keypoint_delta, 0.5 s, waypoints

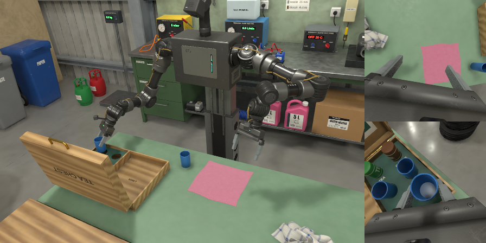R -586 989 1452, -55 77 -31, -49 0 87, 56. L 203 844 1072, -32 90 -29, -67 0 74, 110. Base. Camera 1102, -5 52 85, 100 9 0

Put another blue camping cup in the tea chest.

R501538500496499505502499494 L500500499 B500500500
